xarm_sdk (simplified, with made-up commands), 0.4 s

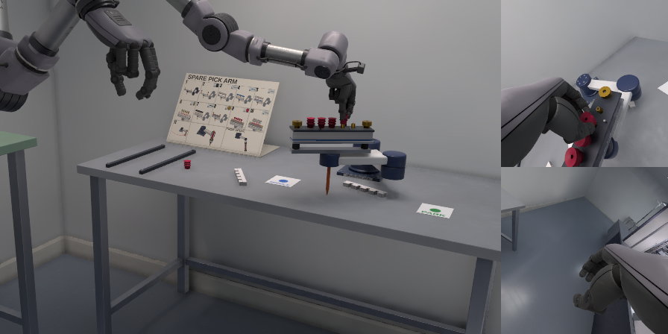R 480 -320 408, 1 0 -100, 100 -1 1, 32, tips 15 23 124, 23 71 125, 5 71 125, -11 40 66, -27 37 59. L 614 478 253, 0 0 -100, -1 -100 0, 16, tips 16 -30 124, 22 -61 125, 5 -61 125, -12 -43 55, -28 -40 51. Base. Camera 1105 -1107 564, -43 86 -28, 89 45 3
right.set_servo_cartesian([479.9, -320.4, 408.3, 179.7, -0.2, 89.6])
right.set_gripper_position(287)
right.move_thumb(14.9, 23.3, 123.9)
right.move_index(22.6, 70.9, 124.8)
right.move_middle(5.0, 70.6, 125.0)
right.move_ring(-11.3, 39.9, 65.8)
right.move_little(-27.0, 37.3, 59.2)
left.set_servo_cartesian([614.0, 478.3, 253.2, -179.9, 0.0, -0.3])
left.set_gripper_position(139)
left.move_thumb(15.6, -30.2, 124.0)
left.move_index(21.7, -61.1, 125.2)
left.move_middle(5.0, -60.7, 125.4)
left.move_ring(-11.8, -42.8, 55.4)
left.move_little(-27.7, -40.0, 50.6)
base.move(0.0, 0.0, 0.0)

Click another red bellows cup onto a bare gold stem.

right.set_servo_cartesian([479.9, -320.4, 408.3, 179.7, -0.3, 89.6])
right.move_thumb(14.9, 22.8, 123.9)
right.move_index(22.8, 70.1, 124.8)
right.move_middle(5.0, 70.8, 125.0)
right.move_ring(-11.5, 40.5, 65.2)
right.move_little(-27.1, 37.5, 59.1)
left.set_servo_cartesian([614.2, 478.5, 248.4, -179.9, 0.0, -0.3])
left.set_gripper_position(6)
left.move_thumb(18.4, -56.8, 113.8)
left.move_index(20.6, -47.9, 120.6)
left.move_middle(5.0, -46.3, 118.7)
left.move_ring(-11.6, -42.6, 55.6)
left.move_little(-27.3, -39.2, 51.3)
